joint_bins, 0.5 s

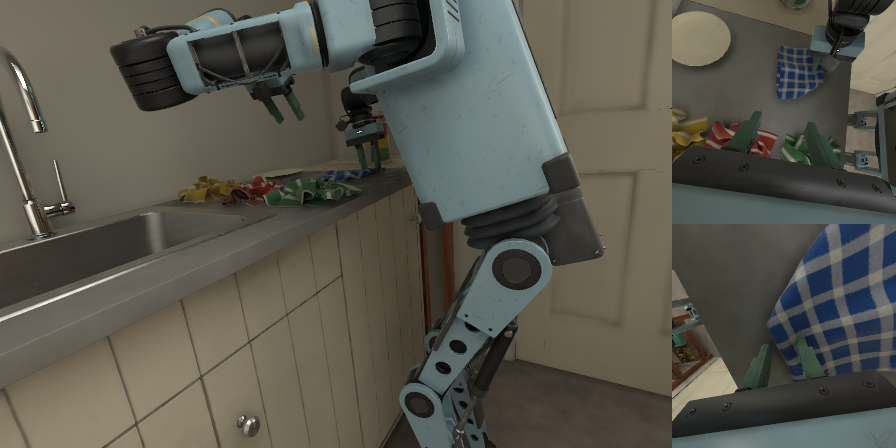R joints -52 132 57 138 92 -68 -1, 291 -197 937, -14 2 -99, 99 -8 -14, 35. L joints 102 34 -68 114 100 -75 -14, 409 15 1105, -4 -57 -82, -100 7 -1, 60. Torso joints 462. Base. Camera -163 771 1064, 51 -82 -26, -86 -50 -12

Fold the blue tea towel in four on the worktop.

142 109 110 130 145 127 102 82 128 128 128 128 128 128 128 140 128 128 128 128
